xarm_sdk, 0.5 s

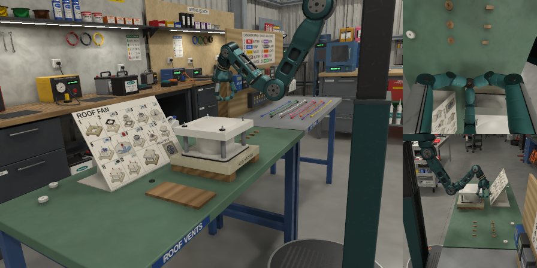R 502 -21 1011, 0 -1 -100, -87 49 0, 16, tips 0 -16 136, 14 8 136, -14 8 136. Base. Camera -150 1246 1233, 51 -82 -26, -86 -51 -6
arm.set_servo_cartesian([502.0, -20.7, 1011.1, -179.7, -0.2, -119.7])
arm.set_gripper_position(92)
arm.move_thumb(0.0, -16.3, 135.8)
arm.move_index(14.2, 8.2, 135.7)
arm.move_middle(-14.1, 8.1, 135.7)
base.move(0.0, 0.0, 0.0)

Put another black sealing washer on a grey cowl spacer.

arm.set_servo_cartesian([432.0, 76.0, 1012.9, -180.0, 0.0, -104.8])
arm.set_gripper_position(9)
arm.move_thumb(0.0, -12.5, 133.2)
arm.move_index(8.2, 6.2, 132.5)
arm.move_middle(-7.1, 5.1, 130.6)
base.move(-0.1, 0.0, 0.0)
